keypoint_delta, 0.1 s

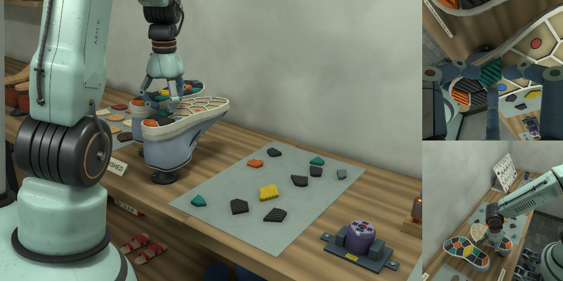R -114 367 1012, 0 100 0, 99 0 -11, 35, tips 0 -27 133, 21 12 133, -22 13 133. Base. Camera 542, 0 41 91, 100 0 0

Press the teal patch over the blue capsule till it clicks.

R499498499508500500493500502t500504500i496498500m504497500 B500500500
